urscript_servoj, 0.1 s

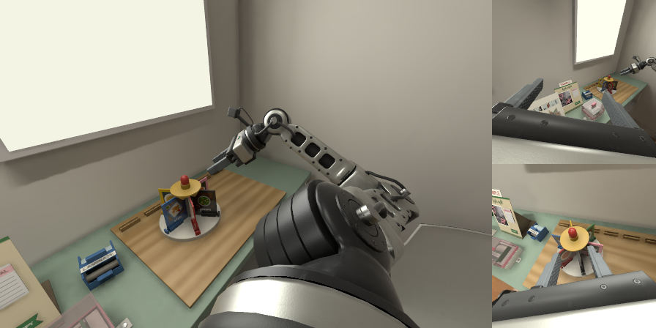R joints 127 132 -99 119 -79 70 -27, 310 -499 217, 77 19 -61, 24 -97 0, 50. L joints 19 58 46 135 -63 74 -11, 304 240 439, 60 -79 -11, -79 -57 -22, 110. Torso joints 333. Base. Head -70 28. Camera 70 -86 473, 29 -83 -47, -94 -33 0
servoj([2.2092, 2.2976, -1.7312, 2.0730, -1.3866, 1.2226, -0.4648]) # right
rq_move(139) # right
servoj([0.3349, 1.0065, 0.7976, 2.3557, -1.0952, 1.2876, -0.1859]) # left
rq_move(0) # left
set_torso([0.333])
set_base([0.000, 0.000, 0.0000])
set_head([-1.2294, 0.4942])

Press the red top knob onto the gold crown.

servoj([2.2064, 2.3004, -1.7258, 2.0734, -1.3814, 1.2289, -0.4685]) # right
set_base([0.000, 0.000, 0.0001])
set_head([-1.2271, 0.4946])
